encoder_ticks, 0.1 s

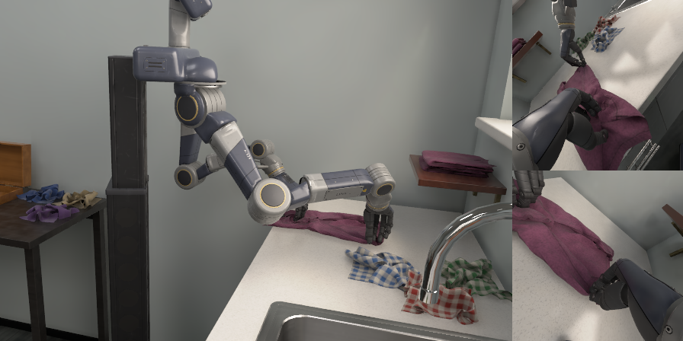R joints 41 50 -55 62 70 -72 -58, 581 -220 932, 2 0 -100, 51 86 1, 0, tips 15 37 125, 22 49 125, 5 47 125, -13 47 122, -28 49 109. L joints -2 2 -30 109 9 -72 -12, 386 -26 929, 4 -4 -100, -71 70 -6, 36, tips 15 -22 124, 21 -73 125, 4 -73 125, -12 -68 122, -28 -70 109. Torso joints 681. Base. Camera 12 -1367 1442, 18 95 -25, 98 -18 5
2516,2613,1418,2758,2840,1225,1392,0,15,37,125,22,49,125,5,47,125,-13,47,122,-28,49,109,2027,2076,1704,3293,2155,1231,1913,36,15,-22,124,21,-73,125,4,-73,125,-12,-68,122,-28,-70,109,681,0,0,2048

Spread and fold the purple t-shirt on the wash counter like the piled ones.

2491,2645,1411,2751,2824,1201,1436,0,20,81,101,18,26,113,5,36,119,-13,48,122,-28,49,109,2026,2076,1704,3289,2154,1230,1913,35,15,-23,124,21,-73,125,4,-74,125,-13,-68,122,-27,-70,109,681,0,0,2048
